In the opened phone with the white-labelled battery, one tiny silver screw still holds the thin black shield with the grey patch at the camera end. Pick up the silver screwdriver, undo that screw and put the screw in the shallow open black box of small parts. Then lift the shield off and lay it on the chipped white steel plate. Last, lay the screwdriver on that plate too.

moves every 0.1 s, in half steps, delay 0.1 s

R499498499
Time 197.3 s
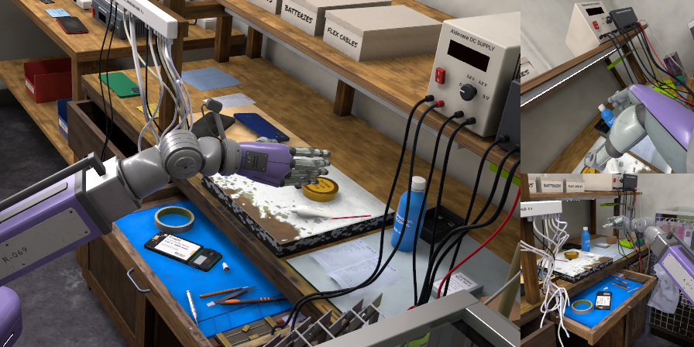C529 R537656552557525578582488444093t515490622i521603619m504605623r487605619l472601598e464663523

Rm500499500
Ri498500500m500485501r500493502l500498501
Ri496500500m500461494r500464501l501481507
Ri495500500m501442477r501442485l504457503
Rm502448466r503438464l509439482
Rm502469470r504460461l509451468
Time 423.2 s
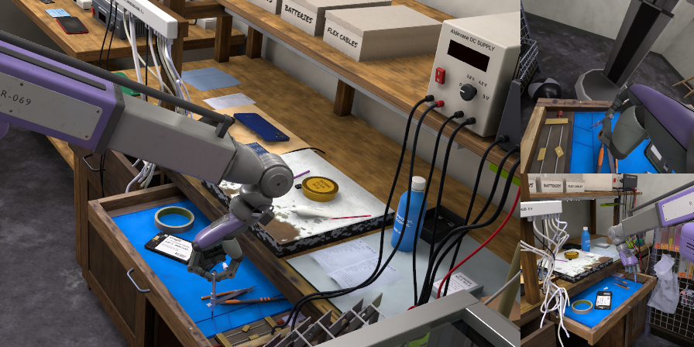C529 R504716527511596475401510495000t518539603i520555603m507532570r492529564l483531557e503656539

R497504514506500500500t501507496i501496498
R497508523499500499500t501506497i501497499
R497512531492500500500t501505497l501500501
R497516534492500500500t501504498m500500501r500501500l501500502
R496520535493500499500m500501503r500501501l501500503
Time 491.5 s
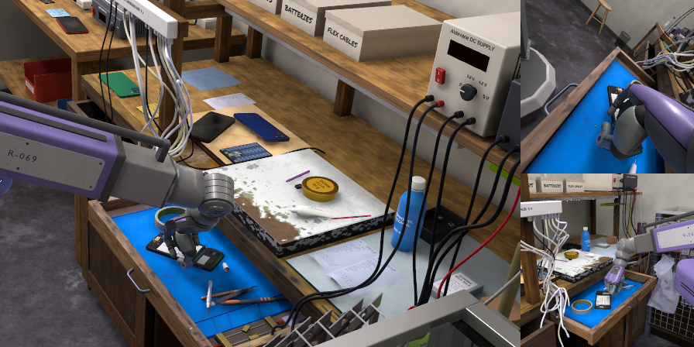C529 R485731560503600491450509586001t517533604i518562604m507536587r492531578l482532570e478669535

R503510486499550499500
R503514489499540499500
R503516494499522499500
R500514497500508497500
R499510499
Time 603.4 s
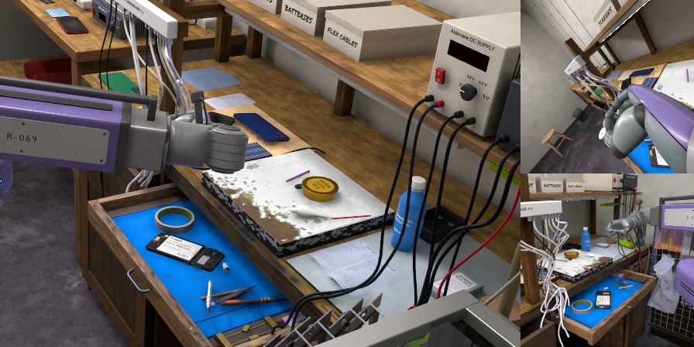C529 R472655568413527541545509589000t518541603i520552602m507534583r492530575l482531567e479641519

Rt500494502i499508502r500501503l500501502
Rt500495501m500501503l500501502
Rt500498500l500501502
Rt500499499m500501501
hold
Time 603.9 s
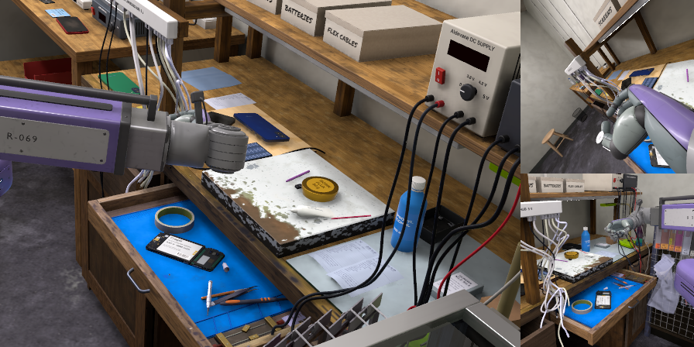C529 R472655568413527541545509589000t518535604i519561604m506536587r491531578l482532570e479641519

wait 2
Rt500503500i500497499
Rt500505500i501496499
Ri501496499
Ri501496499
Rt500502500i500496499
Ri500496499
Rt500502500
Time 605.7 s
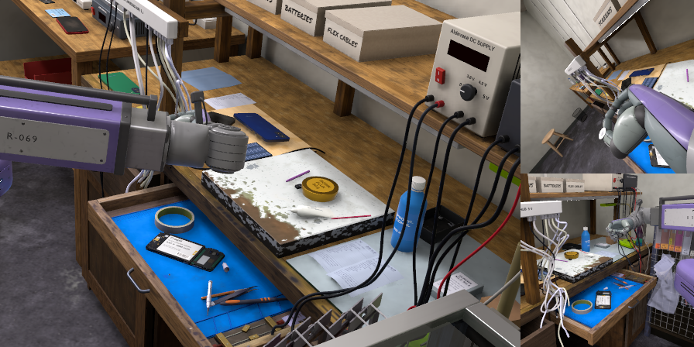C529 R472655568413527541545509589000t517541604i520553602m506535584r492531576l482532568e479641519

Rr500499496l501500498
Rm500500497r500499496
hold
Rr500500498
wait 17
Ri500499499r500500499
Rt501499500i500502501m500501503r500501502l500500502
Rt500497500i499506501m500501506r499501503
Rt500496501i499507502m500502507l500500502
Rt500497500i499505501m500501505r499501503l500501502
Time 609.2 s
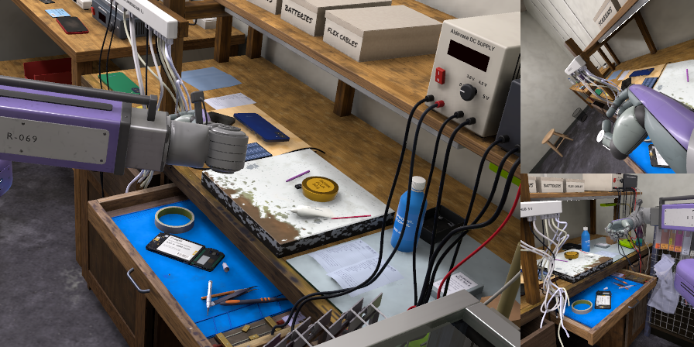C529 R472655568413527541545509589000t518537604i519559604m506536587r491532578l482532570e479641519

Ri501496499
Ri500496499
hold
Rt500501500
Rt500502500
hold
Rt500503500
Rt500500498i500498498m500500499r500499498l501500500
Ri500497498m500499496r500499496l501500497
Rm500498496l501499497
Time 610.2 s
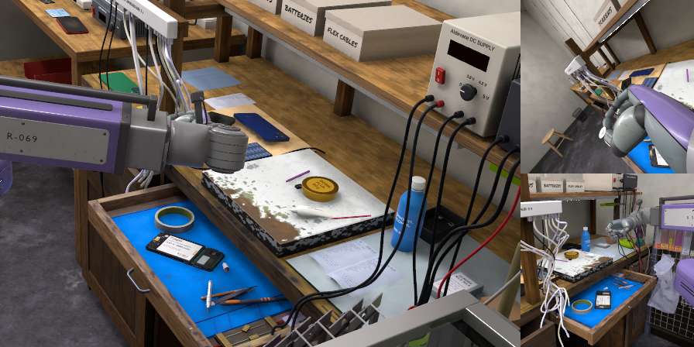C529 R472655568413527541545509589000t517542604i520554603m507536586r491531578l482532570e479641519

Rm500498496r500499496l501499497
Ri500498499m500498496r500499496l501500497
Rm500499496r500499496
Rr500499496l501500498
Rt500502499m500500498r500500497
hold
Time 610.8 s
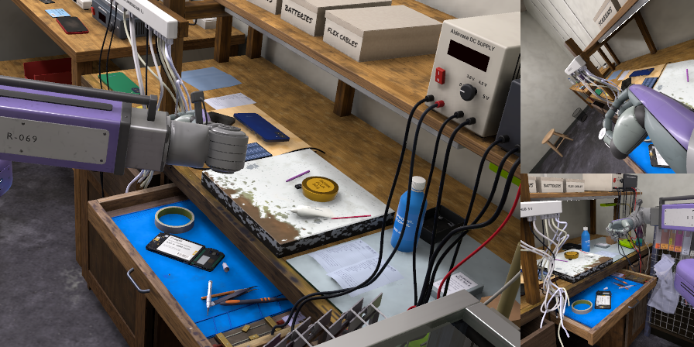C529 R472655568413527541545509589000t517540603i520552602m507534579r492530572l483531564e479641519

Rr500500498
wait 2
R499520499497498489500t500501500i500499500r500500499
R499542499493496473500t500498500i499503501m500501503r500501502l500501502
R499562501490492459500t500495501i499508502m500502507r500501503l500501504
R501570501489490452500t500494502i499509502m499502507l499501505
R501574501489490449500t500495501r499501503l500501504
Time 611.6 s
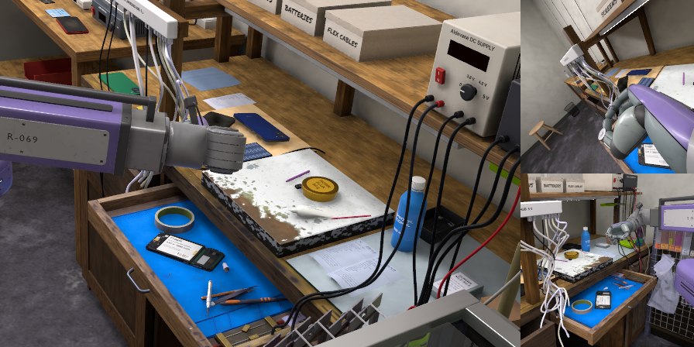C529 R472663569417541538544505590000t517539603i519555603m507535582r492530573l482531565e478642520

R501574501490488450500m500501502r499501503
R501572501492486452500l500501502
R504568499492486455500r500500502
R503568497493484456500
R501568496495480458500l501500501
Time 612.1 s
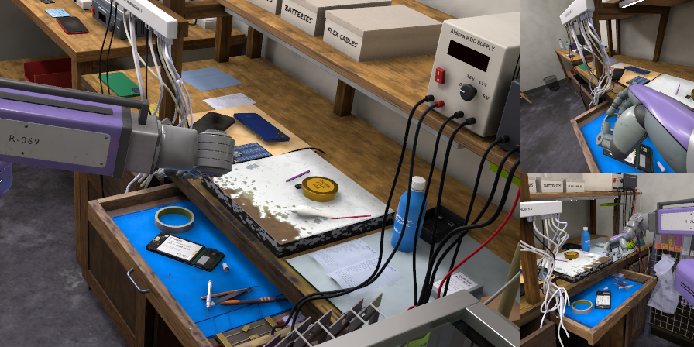C529 R474684569438575525534496594000t517534604i519562605m507536586r491532577l481532569e474646524

R500566494495478460500l501500501
R500566492494476463500
R499564487497472466500l500500501
R499562484497470469500
R499558482499468470500
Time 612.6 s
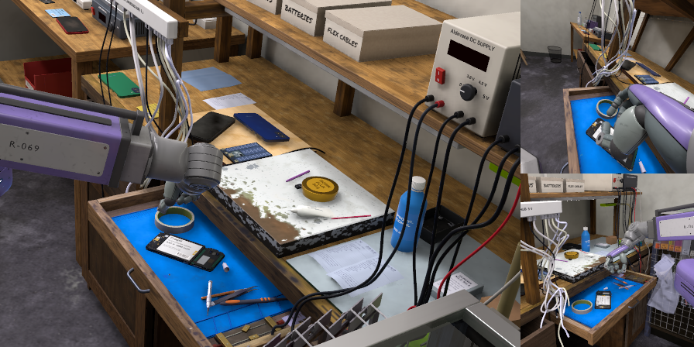C529 R475702567463592512512492599000t517534604i519562605m507536586r491531578l482532570e470653527

R497558480497466472500
R497554477497466472500
R499552476499464473500
R502550476500464475500
R503550477499466476500
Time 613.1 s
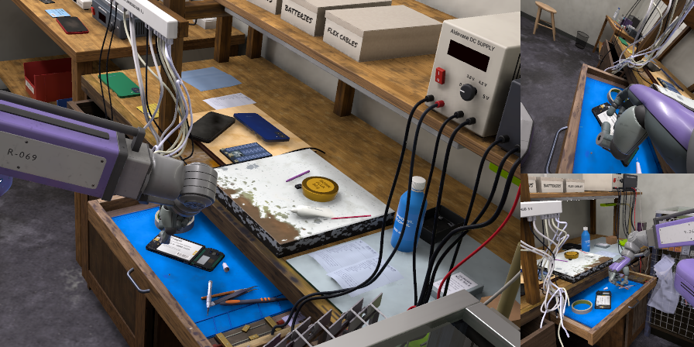C529 R476717561485599502480494598000t517534604i519562605m507536586r491531578l482532570e469662528

R503548480497470480500
R501546484499476484500
R501544490499486490500
R500540494
R499530499
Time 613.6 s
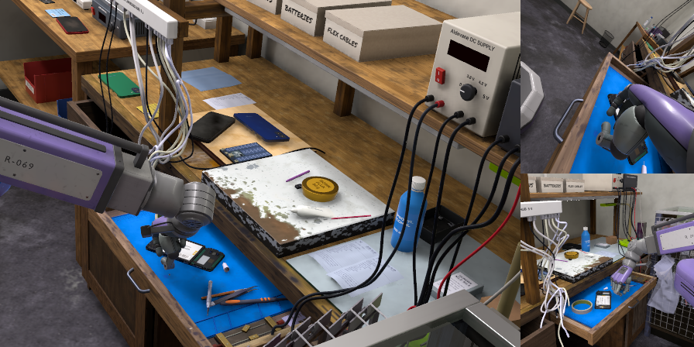C529 R477730557500600500458500591000t517534604i519562605m507536586r491531578l482532570e470670528

R500520500
R500512500
R499506499
R499502499
R499500499
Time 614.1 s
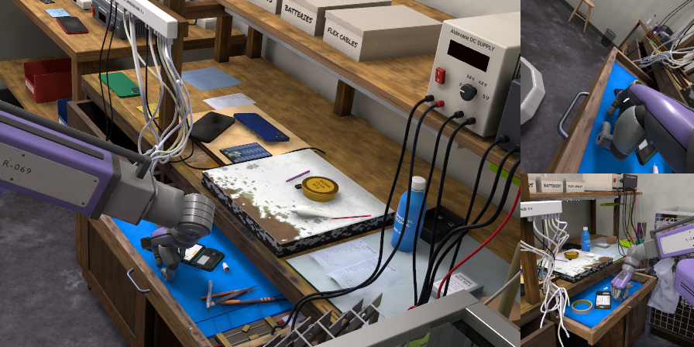C529 R477735557500600499458501591000t517534604i519562605m507536586r491531578l482532570e470674528

hold
hold
R516498507
R531498514
R530492513
R516486504
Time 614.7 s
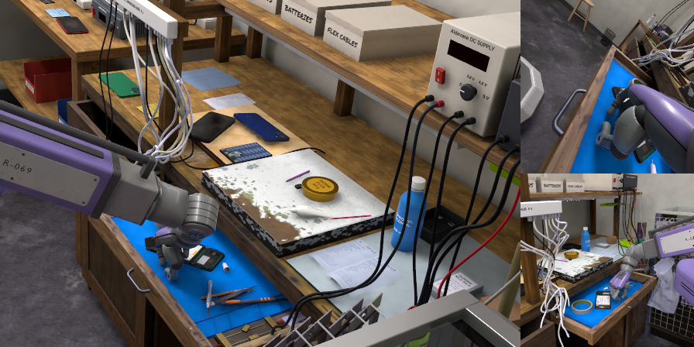C529 R480735559500600499458501591000t517534604i519562605m507536586r491531578l482532570e473675530

R507482496
R509480492
R511482489
R511486489
R509492492
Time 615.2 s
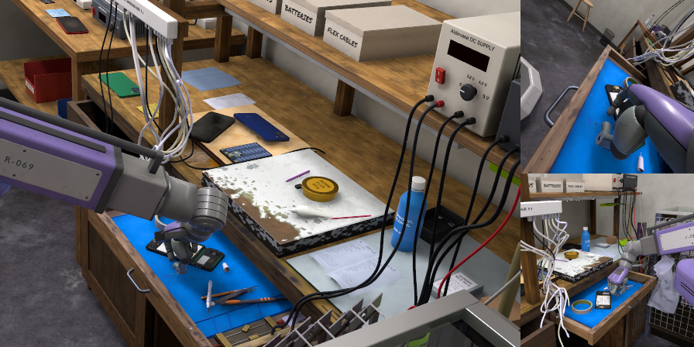C529 R484731558500600499458501591000t517534604i519562605m507536586r491531578l482532570e476672529

R503496497
hold
hold
hold
R496504499496504499500
R494510497492510497500
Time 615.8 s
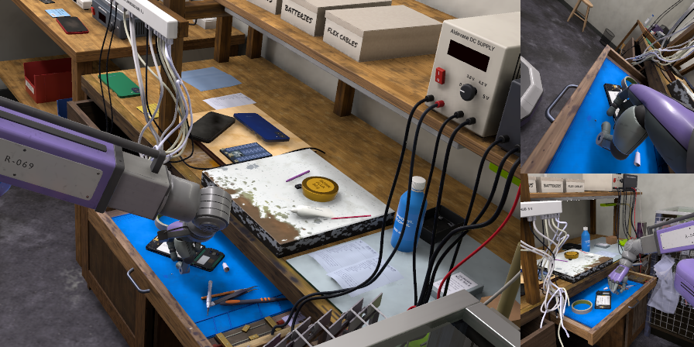C529 R485731557500600499458501591000t517534604i519562605m507536586r491531578l482532570e477671529

R492514497487514496500
R492514497487514496500
R492512497487514496500
R492512497489512497500
R493506499493508499500
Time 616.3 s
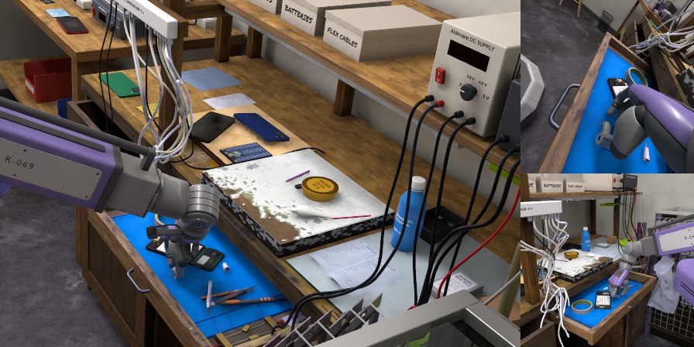C529 R483734557502599488469512594000t517534604i519562605m507536586r491531578l482532570e472672531

hold
R499498499
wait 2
R500502497
R499504496
R499506496
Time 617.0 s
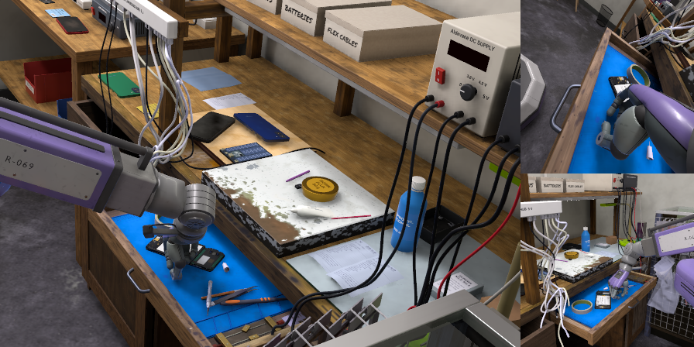C529 R483735556503599486471514595000t517534604i519562605m507536586r491531578l482532570e471672532

R500506497
hold
R500504497
hold
Ri499501502
hold
Rt500504500i500498501
Rt500505500i500496501
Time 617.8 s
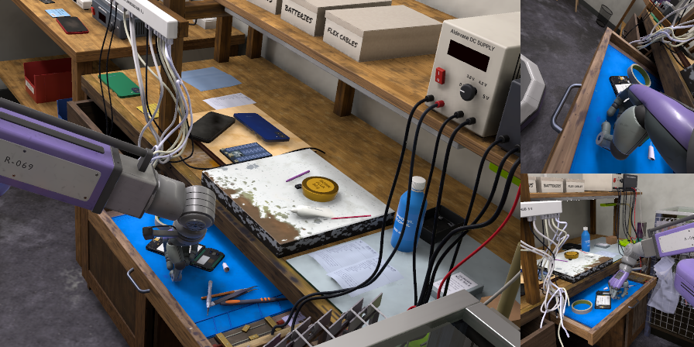C529 R482736556502599487471514595000t517534604i519561603m507536586r491531578l482532570e471673531

Ri500496500
Rt500503500i500496500
Ri501496500
Rt500502500i501496500
Rt500502500
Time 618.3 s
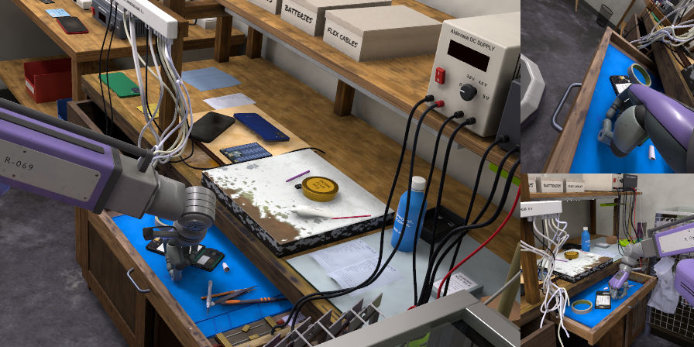C529 R483736556502599486471514595000t517539604i520555603m507536586r491531578l482532570e471673531

Rt500502500
Rt500503500
hold
Rt500499500i500499499
Rt501502498i501496497m500499499r500500498l501500499
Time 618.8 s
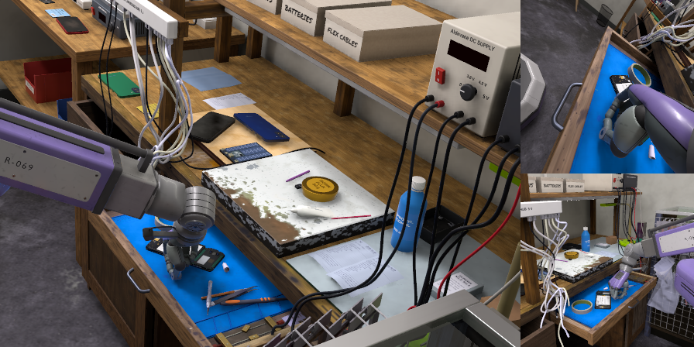C529 R483736556503599486471514595000t517541604i520553603m507536586r491531578l482532570e471673531

Rm500499497r500499496l501500497
R499500499i500496498m500498496l501499497
Rm500498496r500499496l501499497
Rt500504498i500496498m500498496r500499496l501499497
Rt501505497i501495497m500499496r500499496l501500497
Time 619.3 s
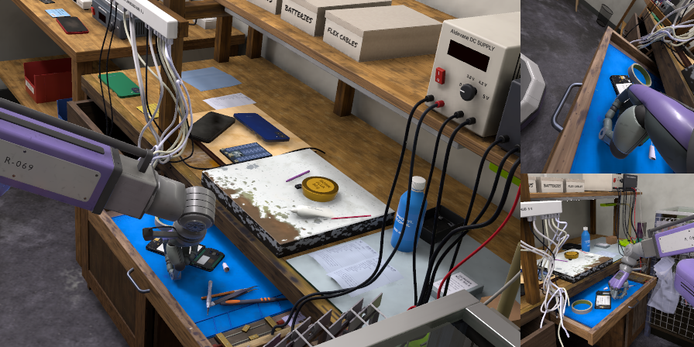C529 R482736556502599486471514595000t518541603i520552602m507534582r492530575l482531567e471673531

Rt501506496m500499496r500499496l501500497
Rt501507496i501494496m500499496r500499496l501500497
hold
Rt501508495i501493495m500499496r500499496l501500497
Rt501509494r500500496l501500497
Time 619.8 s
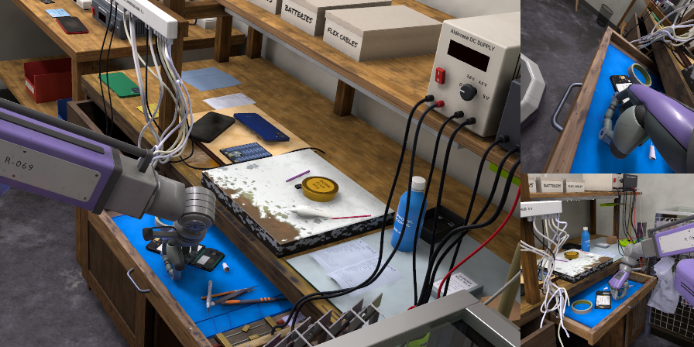C529 R482736556503599486471514595000t517541603i522551601m507533577r492529570l483531562e471673531

Rt501507496i500495496m500500497
Rt502508496i501494495m500500497r500500497
Ri501493495r500500497l501500499
Rt502509495m500500498r500500497
Ri502492494m500500498l500500499
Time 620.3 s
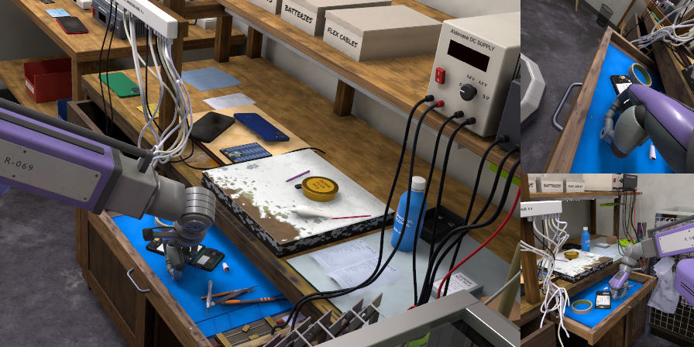C529 R483737556503599486471514595000t516542603i520551602m507532572r492529566l483531558e471673531

Rr499500497
Rt502507496i501494496m500500497r500500497l500500498
Rt502501499i501499498m500499497r500500496l501500497
Rt501499500i500501499m501500500r500501499l501500501
Ri500501499m500501504r499501502l501500504
